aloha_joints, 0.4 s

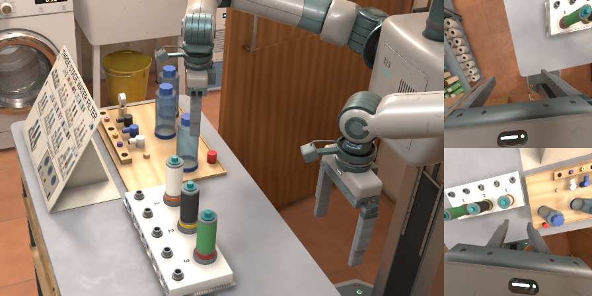R joints 100 38 -91 107 -81 92 -94, 578 -174 240, 0 1 -100, -29 -96 -1, 51. L joints -24 130 28 122 -59 70 -136, 468 353 307, 0 0 -100, 0 -100 0, 128. Torso joints 760. Base. Camera 1021 1113 1110, -31 -76 -57, -94 34 6
[-0.416, 2.268, 0.480, 2.127, -1.035, 1.221, -2.368, 1.00, 1.750, 0.668, -1.587, 1.865, -1.411, 1.609, -1.644, 0.40, 0.760, 0.000, 0.000, 0.000]

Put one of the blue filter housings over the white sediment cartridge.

[-0.418, 2.270, 0.480, 2.127, -1.035, 1.220, -2.368, 1.00, 1.758, 0.936, -1.603, 1.955, -1.425, 1.632, -1.832, 0.40, 0.761, 0.000, 0.000, 0.000]
